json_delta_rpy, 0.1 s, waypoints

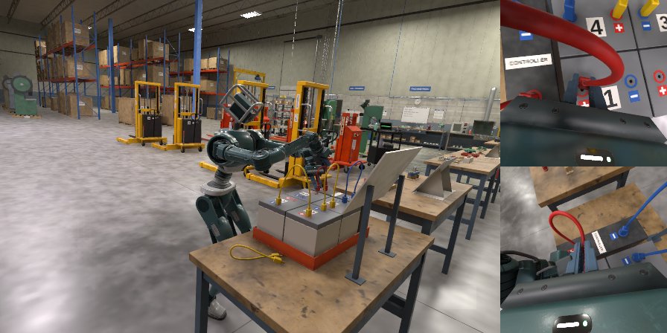R 603 -16 380, 41 60 -69, 83 -56 0, 6. L 571 -49 249, 46 -42 -79, -69 -72 -2, 19. Base. Camera 766 -1572 665, -36 91 -22, 92 39 7

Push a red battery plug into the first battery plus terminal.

{"right": {"position": {"x": -27.7, "y": -11.6, "z": -5.0}, "rotation": {"roll": -0.2, "pitch": 0.3, "yaw": 0.2}, "grip": 0.00}, "left": {"position": {"x": -7.9, "y": 3.2, "z": 0.0}, "rotation": {"roll": 1.8, "pitch": 2.1, "yaw": 0.0}, "grip": 0.00}, "base": {"forward": -0.4, "left": 0.2, "turn_left": 0.0}}
